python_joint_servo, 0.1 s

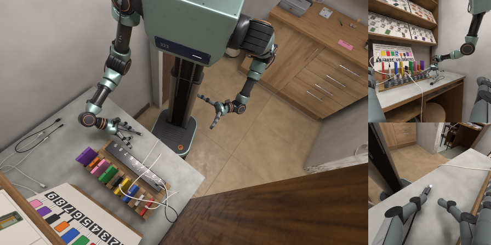R joints 6 13 71 60 -100 -38, 374 -166 907, -26 74 -62, 87 46 19, 60, tips 0 -14 146, 12 104 128, -12 24 147. L joints -54 22 95 147 -76 -60, 165 170 1047, 56 -80 20, -81 -58 -5, 126, tips 0 96 132, 12 -103 128, -12 -103 128. Torso joints 906. Base. Camera 666 128 1848, -44 -3 -90, -32 94 12
right.servo_j([0.109, 0.228, 1.238, 1.050, -1.747, -0.671])
right.gripper.move(0.060)
right.move_thumb(0.000, -0.014, 0.146)
right.move_index(0.012, 0.104, 0.128)
right.move_middle(-0.012, 0.024, 0.147)
left.servo_j([-0.942, 0.386, 1.666, 2.563, -1.323, -1.055])
left.gripper.move(0.126)
left.move_thumb(0.000, 0.096, 0.132)
left.move_index(0.012, -0.103, 0.128)
left.move_middle(-0.012, -0.103, 0.128)
torso.move(0.906)
base.move(0.000, 0.000, 0.000)

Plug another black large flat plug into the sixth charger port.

right.servo_j([0.109, 0.229, 1.238, 1.051, -1.747, -0.672])
right.gripper.move(0.059)
right.move_middle(-0.012, 0.021, 0.147)
